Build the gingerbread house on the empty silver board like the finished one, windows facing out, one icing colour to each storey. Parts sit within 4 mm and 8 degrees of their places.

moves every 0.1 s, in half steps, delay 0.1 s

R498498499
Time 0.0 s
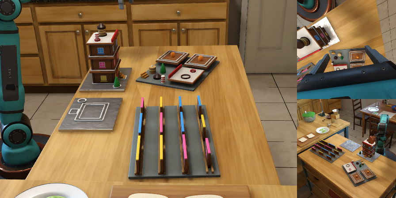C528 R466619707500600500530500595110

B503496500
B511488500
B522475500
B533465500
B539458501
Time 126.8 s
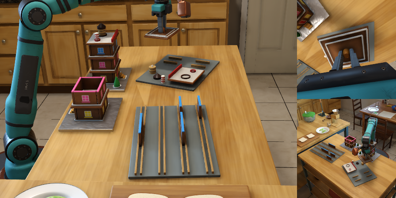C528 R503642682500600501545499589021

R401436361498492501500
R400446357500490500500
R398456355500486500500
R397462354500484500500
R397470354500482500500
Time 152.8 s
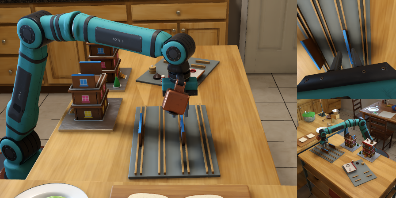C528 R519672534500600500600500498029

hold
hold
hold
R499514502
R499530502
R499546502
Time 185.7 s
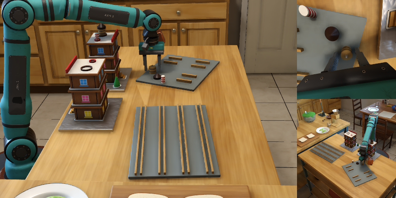C528 R494687672500600500400500507051

hold
R498498499502500499479
hold
hold
R498496499500500500500
hold
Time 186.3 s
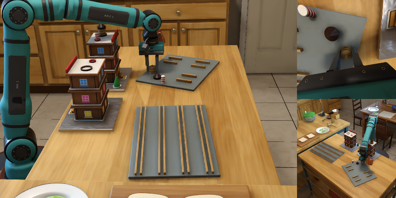C528 R494687672500600500400500507031

hold
R498498499
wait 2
R497480497
R493462490
R481434470
R467412447
R450396417
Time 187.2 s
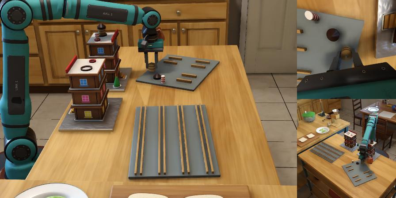C528 R492680669500600500400500507031

R437390394500500500500
R426390378
R421394369
R417398364
R416402362
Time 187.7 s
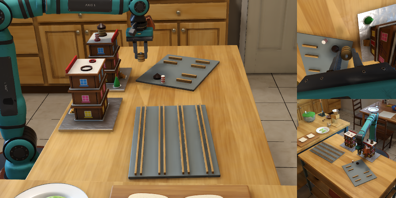C528 R479660647500600501400500507031

R416406360
R415408358
R413410357
R413412357
R412414355
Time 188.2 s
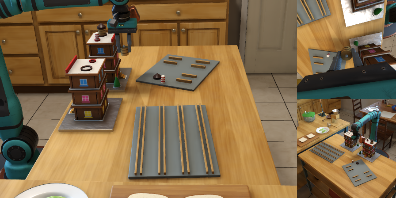C528 R464642620501600501400500507031

R412418355
R412424353
R411432351
R411446351
R413464357
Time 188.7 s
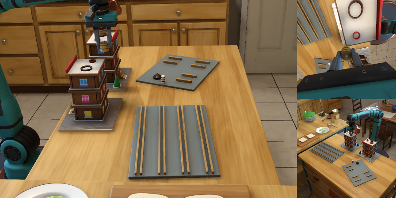C528 R448628592501600501400501507031

R424494375
R438520400
R459540433
R475544459
R488536481
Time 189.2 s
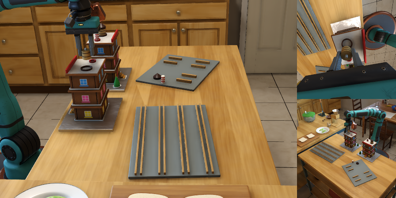C528 R437631573500600501400500507031

R494524494
R498512499
hold
hold
hold
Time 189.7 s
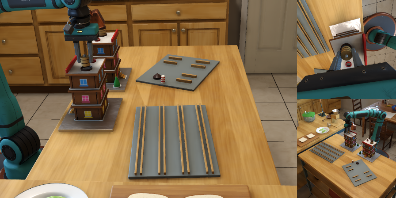C528 R437634572500600500400500507031

hold
hold
hold
R499498502
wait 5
R496500501
R498506501
R498510501
R498512501
R499514502
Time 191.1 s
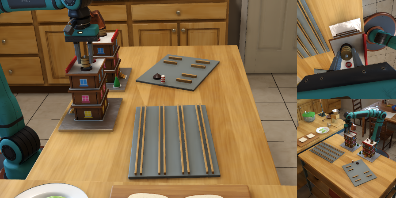C528 R437636572500600500400500507031

R499514502
R499514502
hold
hold
hold
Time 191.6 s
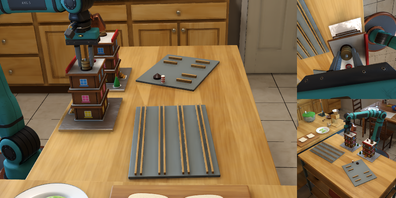C528 R437638573500600500400500507031

hold
R498498501500500500515
hold
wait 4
R498480501
R501460502
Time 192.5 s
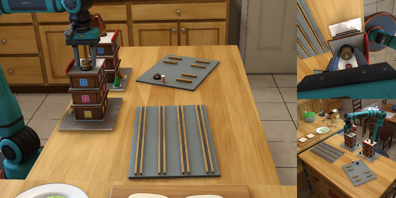C528 R437638573500600500400500507046

R510432514
R526422530
R555440558
R582476584
R602522603
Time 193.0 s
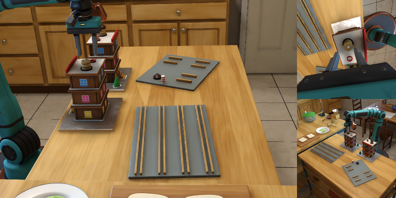C528 R442627577500600500400500507046

R611554613
R613574618
R613582618
R613586618
R613588618
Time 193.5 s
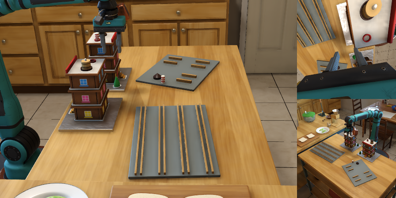C528 R463638599499600500400499507046

R615590618
R615590618
R613592616
R612594614
R606596610
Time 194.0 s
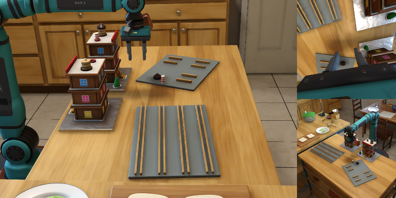C528 R484655621499600500400499507046

R600594603
R587588588
R570580573
R551566551
R531552534
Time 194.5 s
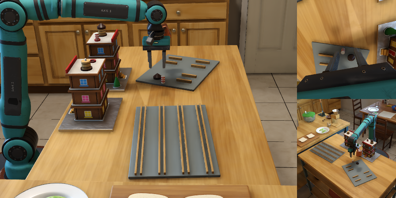C528 R502672639500600500400500507046

R518536518
R506522506
hold
hold
hold
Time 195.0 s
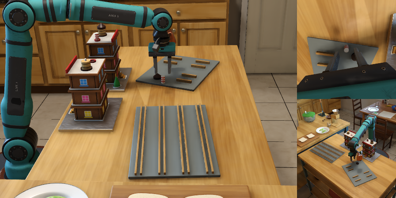C528 R505678642500600500400500507046

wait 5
R497496497
hold
hold
R498512499500500500490
R498528499
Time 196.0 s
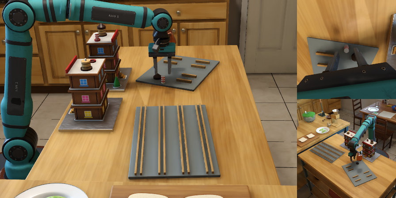C528 R505678642500600500400500507036

R498540499
R498540499
R498532499
R498520499
hold
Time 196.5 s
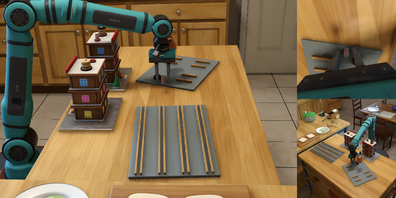C528 R505686642500600500400500507036

R498502499
hold
hold
hold
R498498501500500500479
hold
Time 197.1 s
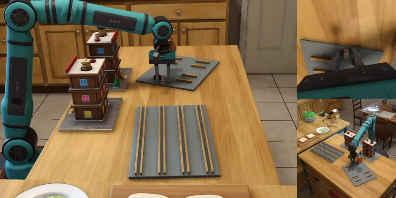C528 R505686642500600500400500507035

hold
hold
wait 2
R498480499
R494460495
R483428486
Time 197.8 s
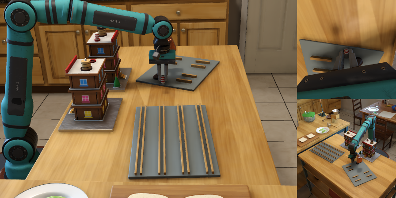C528 R505685642500600500400500507015

R467400474
R442380455
R421370438
R402372423
R389378417
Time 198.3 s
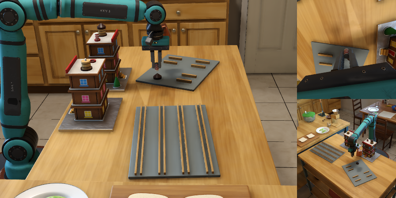C528 R495664634500600500400500507015

R383388410
R377394405
R374400402
R372406401
R369410400
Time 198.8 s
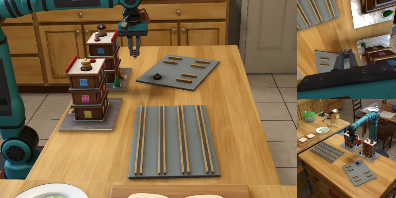C528 R473644616500600501400500507015

R369416398
R369424400
R374436402
R385460411
R402482425
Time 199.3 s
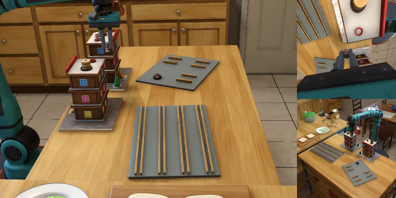C528 R449630597500600501400500507015

R429508446
R456524465
R478526482
R491520492
hold
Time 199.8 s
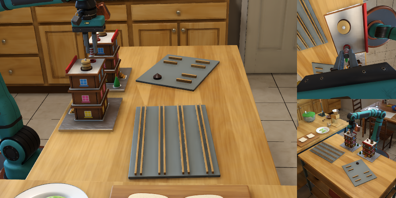C528 R440633589500600500400500507015

R498504501
hold
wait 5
R497498503
hold
hold
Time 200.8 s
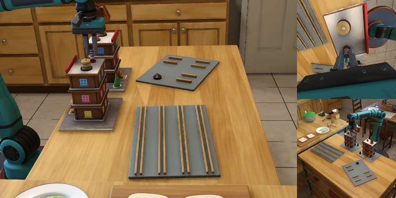C528 R440634590500600500400500507015

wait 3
R498502501
R498506501
R498510501
R498512501
R498514501
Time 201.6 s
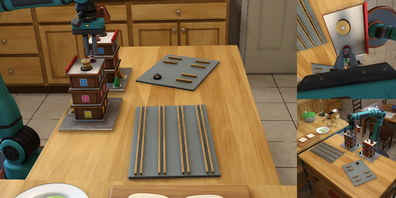C528 R440635590500600500400500507015

R498514501
R498512501
R498508501
hold
hold
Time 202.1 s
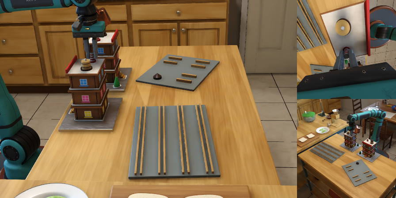C528 R440638590500600500400500507015

hold
R498500501500500500539
hold
hold
hold
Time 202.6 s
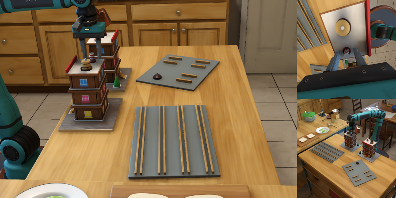C528 R440638590500600500400500507054

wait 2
R498480501
R501462504
R515442521
R536436541
R563454571
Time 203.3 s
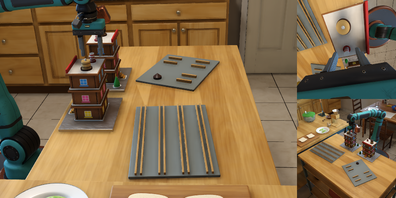C528 R441633591500600500400500507054

R585482595
R601512614
R609536624
R609552626
R609564626
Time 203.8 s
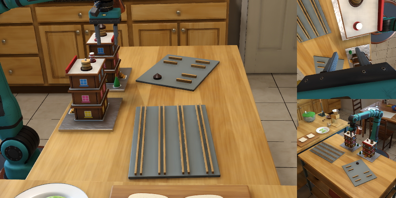C528 R458632609499600500400499507054

R606572623
R605576621
R605582619
R602588615
R599596612
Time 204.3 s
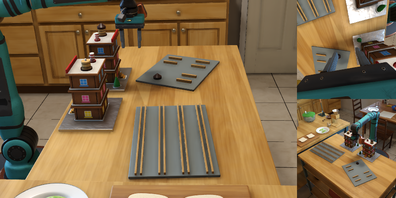C528 R478646633499600499400499507054

R595604605
R585610595
R573614582
R555610563
R536600543
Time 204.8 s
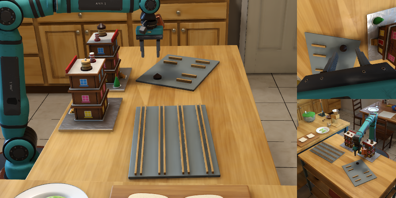C528 R495666652499600500400499507054

R520580525
R510560512
R503540503
R500524500
hold
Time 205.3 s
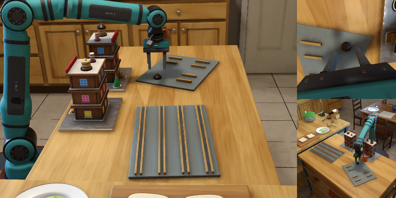C528 R499680657499600500400499507054

hold
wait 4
R497496497
hold
hold
R498512499
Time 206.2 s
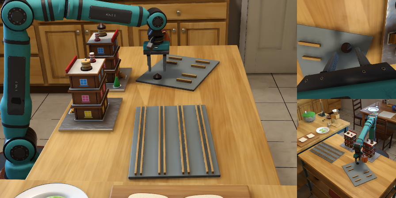C528 R499681656500600500400500507054

R498528499
R498542499
R498544499
R498534499
R498522499
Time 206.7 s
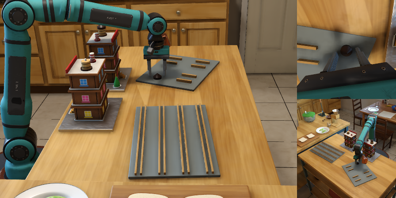C528 R499688656500600500400500507054

hold
R498504499
hold
hold
hold
R498496499499500498482
